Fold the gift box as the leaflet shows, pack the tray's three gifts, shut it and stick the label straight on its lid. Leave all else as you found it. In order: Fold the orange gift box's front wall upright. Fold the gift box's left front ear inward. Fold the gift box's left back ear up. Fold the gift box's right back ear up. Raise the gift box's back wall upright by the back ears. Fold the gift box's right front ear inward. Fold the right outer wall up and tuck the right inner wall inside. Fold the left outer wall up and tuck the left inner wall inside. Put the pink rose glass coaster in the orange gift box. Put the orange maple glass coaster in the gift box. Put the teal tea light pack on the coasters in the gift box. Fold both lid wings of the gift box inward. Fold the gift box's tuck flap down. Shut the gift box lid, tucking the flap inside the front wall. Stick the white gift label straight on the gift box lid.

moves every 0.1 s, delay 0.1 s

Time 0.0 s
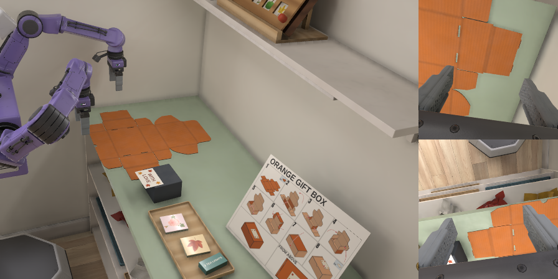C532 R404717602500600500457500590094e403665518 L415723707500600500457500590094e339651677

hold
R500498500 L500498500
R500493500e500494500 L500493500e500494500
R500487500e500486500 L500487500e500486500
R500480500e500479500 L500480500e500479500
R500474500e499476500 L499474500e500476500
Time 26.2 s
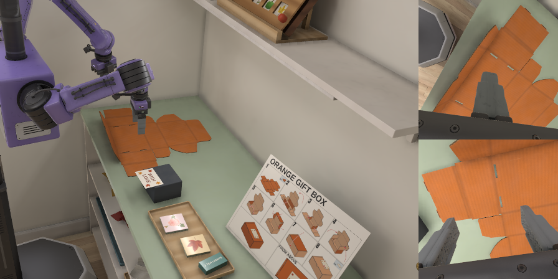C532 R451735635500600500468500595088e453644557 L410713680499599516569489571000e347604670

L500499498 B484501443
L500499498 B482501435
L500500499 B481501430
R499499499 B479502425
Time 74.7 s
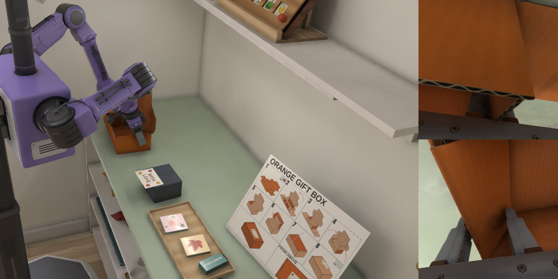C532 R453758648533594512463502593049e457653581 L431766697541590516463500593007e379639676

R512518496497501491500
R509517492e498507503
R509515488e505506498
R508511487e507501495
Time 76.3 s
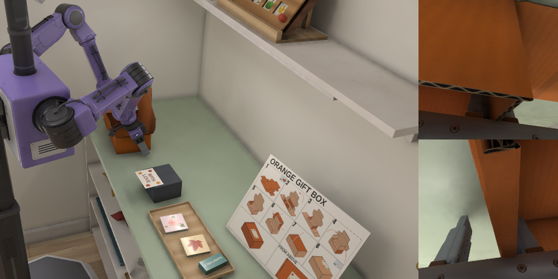C532 R457765643539592511464504593050e456655582 L431766697542589516464500593007e379639676

hold
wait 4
R504508498 L501507500
R504502499 L503501499
R510501493498498498500e503497497 L508500491500499500500
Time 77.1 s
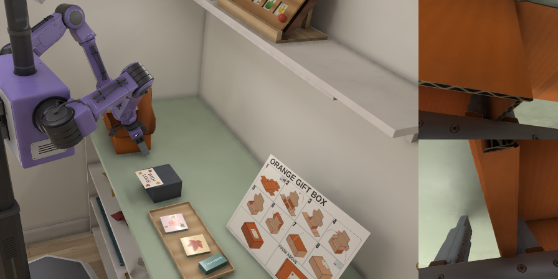C532 R457765642538592510464505593050e456655582 L431766697542589516464500593007e379639676

R518501484499497498500e510495491 L513500481500498500500
R524502476499497498500e515493486 L517500472500497500500
R527502472499497498500e516493484 L519500468500497500500
R528503472499496499500 L519500467500497500500
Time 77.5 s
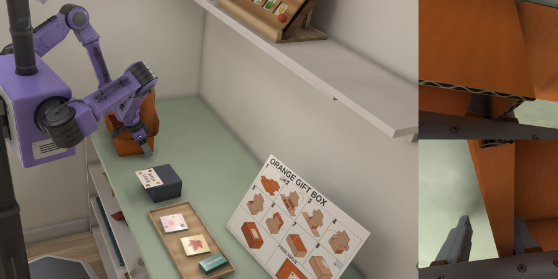C532 R463765637539591511461506592049e461652576 L435766690541589518460500592007e388637667

R527503473500496499500 L518500468500497499500
R526503473500496499500 L518500468500497499500
R525503474500496499500 L518500469500497499500
R522503477499497500500e514497481 L516500473500498499500
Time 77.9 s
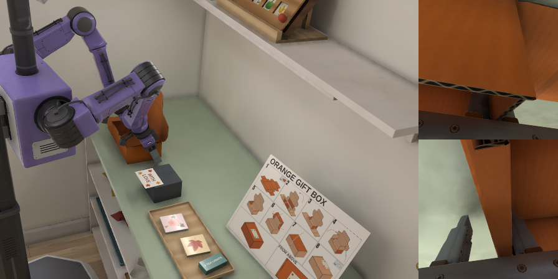C532 R472765626539591513456506589048e467648568 L441766678540589520455500589007e396637653

R518504482499497500500 L513500479500498499500
R511506489 L508500488
R505508495
R502512498
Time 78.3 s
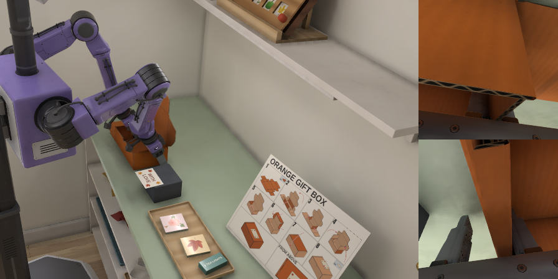C532 R478765620538591514452506588049e470648564 L445766671539590521452500588007e399637646

R502515499 L501500500
R502515498
hold
hold
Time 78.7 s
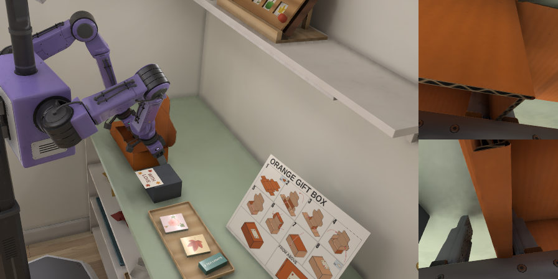C532 R477765620537592514452505588048e470648563 L445765670539590522452500588007e399637646

L502501501500500500500
hold
hold
hold
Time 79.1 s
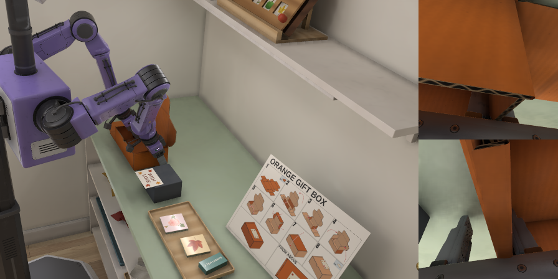C532 R477765620536592514452505588048e470648563 L445765671539590522452500588007e399637646

hold
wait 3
L502501501500500500510
hold
hold
